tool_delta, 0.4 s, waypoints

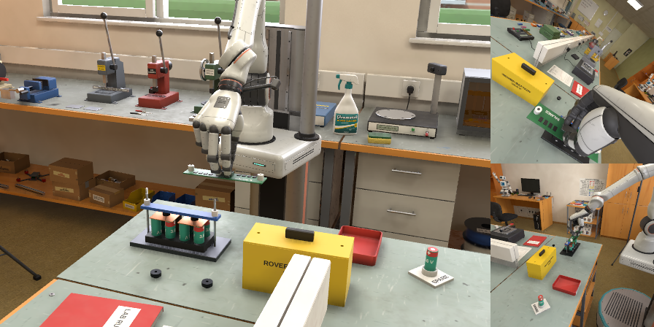R -40 479 1332, 0 100 -2, -33 -2 -95, 13, tips 21 49 176, 33 83 178, 8 84 177, -14 61 80, -31 60 72. Base. Camera 686, 1 33 94, 100 -2 0

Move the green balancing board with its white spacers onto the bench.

R560453532501501499487t501511497i499493498m500495498r500500500l501500500 B500500500
